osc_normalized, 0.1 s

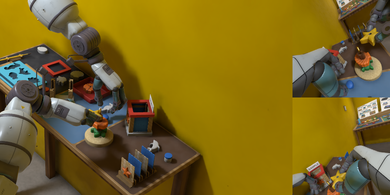R 584 35 147, 68 43 -60, 53 -85 0, 15, tips 21 32 153, 23 80 155, 9 55 81. L 686 166 80, 0 -1 -100, -68 74 0, 38, tips 21 -29 153, 34 -87 155, 9 -87 155. Base. Camera 205 -1217 1166, 34 74 -58, 93 -35 10

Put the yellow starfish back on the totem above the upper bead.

[0.042, -0.013, 0.026, -0.002, 0.001, 0.009, 1.00, 0.000, 0.000, 0.000, 0.000, 0.000, 0.000, 0.000, 0.005, 0.006, 0.003, 0.001, -0.004, 0.000, 0.002, 0.007, 0.37, 0.000, 0.000, 0.000, 0.000, 0.000, 0.000, 0.000, 0.000, 0.000, 0.000, 0.000, 0.000]
